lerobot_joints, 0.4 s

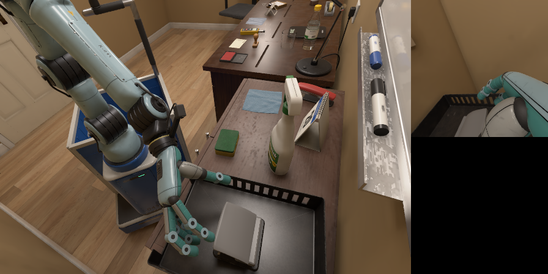R joints -34 -4 5 134 -120 28 -160, 770 275 924, 51 60 -61, 78 -63 4, 114, tips 24 -13 147, 26 114 149, 4 144 136, -17 121 142, -36 111 128. Camera 943 253 1336, -66 13 -74, 33 94 -13
{"j1.pos": -34.3, "j2.pos": -3.8, "j3.pos": 5.2, "j4.pos": 134.3, "j5.pos": -119.8, "j6.pos": 28.1, "j7.pos": -160.1, "grip.pos": 100, "thumb_x.pos": 23.8, "thumb_y.pos": -13.1, "thumb_z.pos": 147.1, "index_x.pos": 26.3, "index_y.pos": 113.7, "index_z.pos": 148.9, "middle_x.pos": 3.9, "middle_y.pos": 144.5, "middle_z.pos": 136.3, "ring_x.pos": -16.9, "ring_y.pos": 121.2, "ring_z.pos": 142.1, "little_x.pos": -35.9, "little_y.pos": 110.8, "little_z.pos": 128.5}

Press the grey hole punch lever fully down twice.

{"j1.pos": -34.3, "j2.pos": -3.8, "j3.pos": 5.2, "j4.pos": 134.3, "j5.pos": -119.8, "j6.pos": 28.1, "j7.pos": -160.1, "grip.pos": 89, "thumb_x.pos": 23.4, "thumb_y.pos": -13.1, "thumb_z.pos": 147.1, "index_x.pos": 25.0, "index_y.pos": 87.6, "index_z.pos": 149.8, "middle_x.pos": 3.7, "middle_y.pos": 120.0, "middle_z.pos": 142.4, "ring_x.pos": -18.8, "ring_y.pos": 94.1, "ring_z.pos": 143.3, "little_x.pos": -37.3, "little_y.pos": 82.1, "little_z.pos": 134.3}
